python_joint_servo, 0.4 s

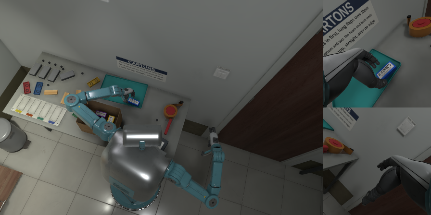R joints 3 58 27 133 72 -66 4, 460 -329 192, 31 14 -94, 85 39 34, 96, tips 15 -12 123, 21 106 124, 4 106 126. L joints 81 88 -78 129 71 -52 46, 438 322 107, -11 -20 -97, -99 7 9, 52, tips 15 -13 125, 22 -81 126, 4 -80 126. Torso joints 227. Base. Camera -189 -176 1758, 38 14 -91, 51 -86 8
right.servo_j([0.058, 1.015, 0.467, 2.326, 1.250, -1.152, 0.073])
right.gripper.move(0.096)
right.move_thumb(0.015, -0.012, 0.123)
right.move_index(0.021, 0.106, 0.124)
right.move_middle(0.004, 0.106, 0.126)
left.servo_j([1.409, 1.542, -1.358, 2.246, 1.240, -0.915, 0.802])
left.gripper.move(0.052)
left.move_thumb(0.015, -0.013, 0.125)
left.move_index(0.022, -0.081, 0.126)
left.move_middle(0.004, -0.080, 0.126)
torso.move(0.227)
base.move(0.000, 0.000, 0.000)

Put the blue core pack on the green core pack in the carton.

right.servo_j([0.056, 1.014, 0.469, 2.327, 1.251, -1.152, 0.073])
right.move_thumb(0.015, -0.013, 0.124)
right.move_index(0.021, 0.105, 0.124)
right.move_middle(0.004, 0.106, 0.125)
left.servo_j([1.378, 1.394, -1.416, 2.176, 1.038, -0.972, 1.135])
left.move_index(0.021, -0.080, 0.126)
left.move_middle(0.004, -0.081, 0.126)
